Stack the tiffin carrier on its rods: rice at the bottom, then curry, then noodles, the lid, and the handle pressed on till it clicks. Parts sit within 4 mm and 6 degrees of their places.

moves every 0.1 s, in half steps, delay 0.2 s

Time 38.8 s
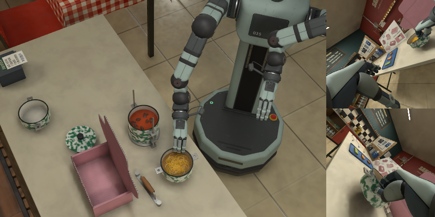C555 R522865464492587451485450415000t515537602i517548604m503544604r490547601e545779547 L596840489490593464525538589080t513510603i518411604m503411605r489410602e653761530

R504414501499536502500
R504414501500536500500t503537472r500497499
R504414501500538500500
R504418501499538502500
R502422504499538502500
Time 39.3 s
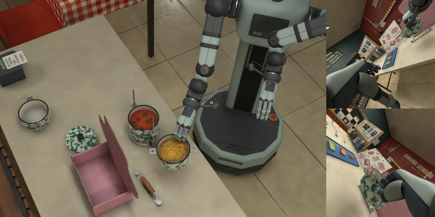C555 R523845464478587456460451423000t515537602i517548604m503544604r490547601e556765554 L596840489490593464525538589080t513510603i518411604m503411605r489410602e653761530

R498428509499536502500
R494434516499536502500
R486438525499538502500
R477442536499538502500e510496503
R468448546500536503500t502536473r500496499
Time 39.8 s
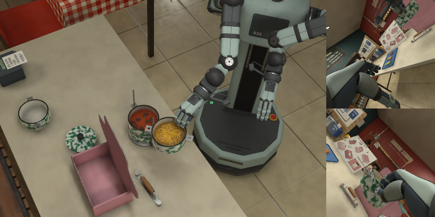C555 R521825467464587466435451442000t515537602i517548604m503544604r490547601e567761557 L596840489490593464525538589080t513510603i518411604m503411605r489410602e653761530

R463458552500536503500
R463470552499536502500
R466484552500536500500
R465498549502536501500r501495498
R464514551500536503500
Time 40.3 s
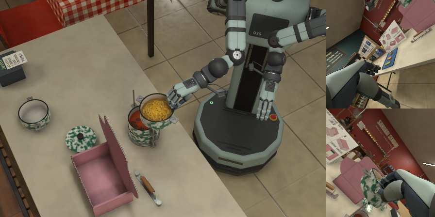C555 R511815480455587480419451468000t515537602i517548604m503544604r490546601e568759558 L596840489490593464525538589080t513510603i518411604m503411605r489410602e653761530

R463526552500536503500
R471530543502530501500
R481524531502522501500
R492512519500512503500
hold
